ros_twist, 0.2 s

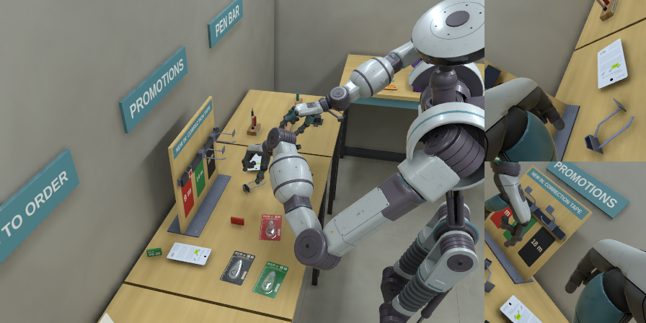R 583 -373 174, 56 10 -82, 71 45 54, 41, tips 21 15 153, 21 100 155, 9 55 93. L 679 -92 112, 26 19 -95, -76 65 -8, 46, tips 21 -13 153, 21 -103 154, 9 -54 93. Base. Camera 247 1332 1183, 26 -79 -56, -96 -29 -4

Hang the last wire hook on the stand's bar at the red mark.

right_twist: {linear: {x: 0.000, y: 0.000, z: 0.000}, angular: {x: 0.00, y: 0.00, z: 0.00}}
right_gripper: {position: 0.042}
right_thumb: {thumb_x: 0.000, thumb_y: 0.000, thumb_z: 0.000}
right_index: {index_x: 0.000, index_y: 0.000, index_z: 0.000}
right_middle: {middle_x: 0.000, middle_y: 0.000, middle_z: 0.000}
left_twist: {linear: {x: 0.031, y: -0.156, z: -0.155}, angular: {x: 0.24, y: 0.09, z: -0.28}}
left_gripper: {position: 0.046}
left_thumb: {thumb_x: 0.000, thumb_y: 0.000, thumb_z: 0.000}
left_index: {index_x: 0.000, index_y: 0.000, index_z: 0.000}
left_middle: {middle_x: 0.000, middle_y: 0.000, middle_z: 0.000}
cmd_vel: {linear: {x: 0.000, y: 0.000}, angular: {z: 0.00}}
